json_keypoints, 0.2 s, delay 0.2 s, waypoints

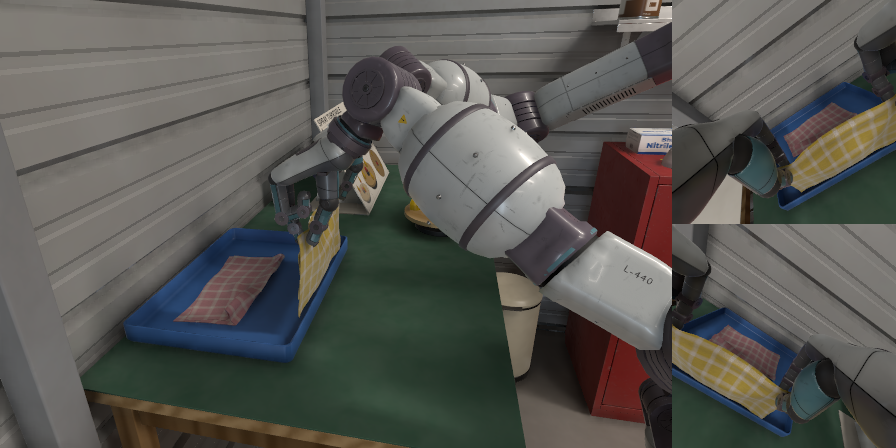R 810 9 1001, 4 -1 -100, 100 0 4, 0, tips 22 47 152, 25 68 153, 9 56 79. L 807 224 1000, 4 1 -100, -100 -1 -4, 0, tips 22 -47 153, 25 -68 154, 9 -56 79. Base. Camera 594 848 1290, 23 -89 -38, -97 -24 -3
{"right": {"points": [805.8, 9.6, 1121.1, 800.5, 8.9, 1000.8, 820.5, 9.0, 1001.6], "thumb": [21.9, 47.3, 151.6], "index": [24.8, 67.8, 153.5], "middle": [9.1, 56.1, 78.8]}, "left": {"points": [802.7, 223.6, 1120.0, 797.2, 224.2, 999.7, 817.2, 224.3, 1000.5], "thumb": [21.7, -47.0, 152.5], "index": [24.8, -67.6, 154.0], "middle": [9.0, -56.1, 78.6]}, "base": [0.0, 0.0, 0.000]}

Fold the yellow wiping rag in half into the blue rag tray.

{"right": {"points": [808.0, 11.8, 1120.4, 803.9, 11.5, 1000.0, 823.9, 11.6, 1001.0], "thumb": [22.7, 52.9, 149.7], "index": [25.8, 62.0, 151.5]}, "left": {"points": [804.7, 226.2, 1120.3, 800.3, 227.0, 1000.0, 820.3, 227.1, 1000.9], "thumb": [22.0, -55.7, 149.7], "index": [26.0, -59.6, 151.1], "middle": [8.9, -55.9, 79.5]}, "base": [0.5, -0.4, -0.001]}
